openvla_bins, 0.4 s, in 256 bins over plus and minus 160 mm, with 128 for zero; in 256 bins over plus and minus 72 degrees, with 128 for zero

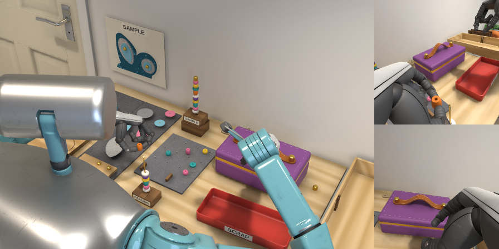R 161 85 1206, -31 45 84, 78 -39 49, 13, tips 15 27 124, 16 67 126, 6 44 74. L -127 74 1304, 33 94 12, -83 35 -44, 3, tips 18 -33 106, 19 -59 107, 7 -44 67. Base. Camera 1026, 0 -79 -61

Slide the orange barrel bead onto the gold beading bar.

128 128 128 128 128 128 35 128 128 128 128 128 128 128 128 128 135 136 121 130 129 126 1 128 128 128 128 128 128 128 128 128 128 128 128
